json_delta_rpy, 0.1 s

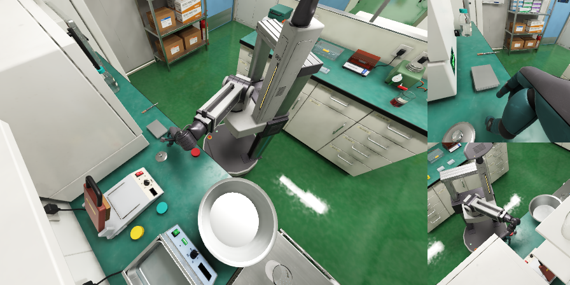R 518 183 938, 53 -10 -84, -19 -98 0, 21, tips 15 20 122, 15 75 123, 7 36 87, -9 31 78, -19 32 71. Camera 408 649 1646, -15 -46 -87, -95 30 0

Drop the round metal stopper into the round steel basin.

{"arm": {"position": {"x": 10.2, "y": 6.7, "z": -3.9}, "grip": 0.21, "thumb": {"thumb_x": -0.2, "thumb_y": 1.1, "thumb_z": 0.0}}}
